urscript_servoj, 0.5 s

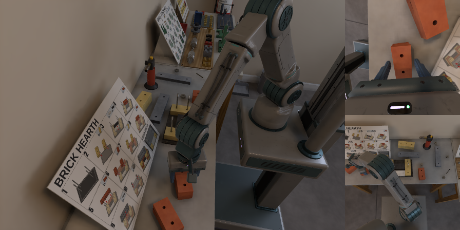R joints -36 33 16 107 -13 42 -48, 388 368 53, 1 0 -100, 95 30 1, 65. Torso joints 513. Base. Camera 397 753 683, 8 -73 -68, -98 -17 6
servoj([-0.6339, 0.5763, 0.2738, 1.8661, -0.2341, 0.7285, -0.8318])
rq_move(103)
set_torso([0.513])
set_base([0.000, 0.000, 0.0000])

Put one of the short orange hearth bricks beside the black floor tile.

rq_move(166)
